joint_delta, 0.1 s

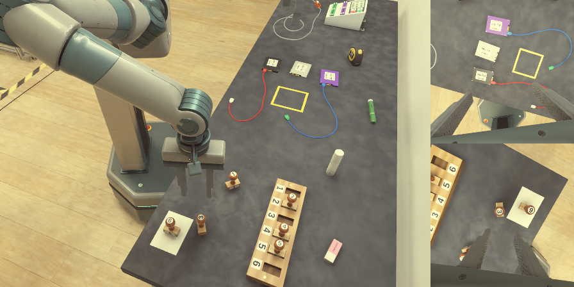R joints 38 130 -66 117 -69 60 -94, 213 -681 107, 0 0 -100, -99 13 0, 50. L joints 104 3 -75 84 -78 107 -95, 550 -89 276, 0 0 -100, 0 -100 0, 128. Torso joints 606. Base. Camera 228 -1111 755, 5 67 -74, 100 -6 1

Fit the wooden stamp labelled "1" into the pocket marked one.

R461450595534471525516500 L500500500501500500500500 B500500500
